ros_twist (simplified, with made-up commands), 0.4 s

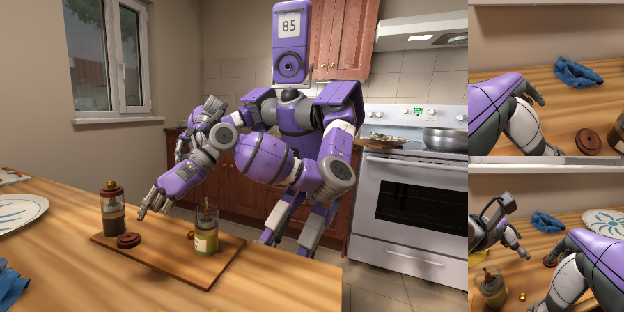R 539 1 201, 12 49 -86, 97 -23 0, 52, tips 15 1 124, 15 93 126, 7 43 74, -10 40 66. L 684 75 134, 24 -48 -84, -89 -46 0, 52, tips 15 -1 124, 15 -93 125, 6 -44 74, -10 -40 66. Base. Camera 871 561 368, -64 -74 -21, -76 65 3

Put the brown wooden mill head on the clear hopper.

right_twist: {linear: {x: -0.052, y: -0.161, z: 0.057}, angular: {x: -0.02, y: 0.00, z: 0.08}}
right_gripper: {position: 0.053}
right_thumb: {thumb_x: 0.000, thumb_y: 0.000, thumb_z: 0.000}
right_index: {index_x: 0.000, index_y: 0.000, index_z: 0.000}
right_middle: {middle_x: 0.000, middle_y: 0.000, middle_z: 0.000}
right_ring: {ring_x: 0.000, ring_y: 0.000, ring_z: 0.000}
left_twist: {linear: {x: 0.034, y: -0.120, z: -0.124}, angular: {x: -0.03, y: -0.02, z: 0.20}}
left_gripper: {position: 0.052}
left_thumb: {thumb_x: 0.000, thumb_y: 0.000, thumb_z: 0.000}
left_index: {index_x: 0.000, index_y: 0.000, index_z: 0.000}
left_middle: {middle_x: 0.000, middle_y: 0.000, middle_z: 0.000}
left_ring: {ring_x: 0.000, ring_y: 0.000, ring_z: 0.000}
cmd_vel: {linear: {x: 0.000, y: 0.000}, angular: {z: 0.000}}
